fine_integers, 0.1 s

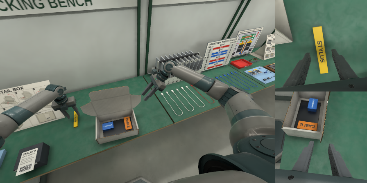R 600 -248 192, 4 57 -82, 100 -9 -2, 39. L 716 265 52, 0 0 -100, 2 -100 0, 57. Base. Camera 133 -28 773, 65 -24 -72, -34 -94 0
59950,-24790,19179,-19671,-17815,-6037,3897,71632,26512,5248,-31412,-339,-16,5693,0,0,0

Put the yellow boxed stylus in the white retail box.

59925,-24778,19206,-19678,-17819,-6028,3897,71555,26539,2846,-31410,-335,-13,5693,-9,10,3
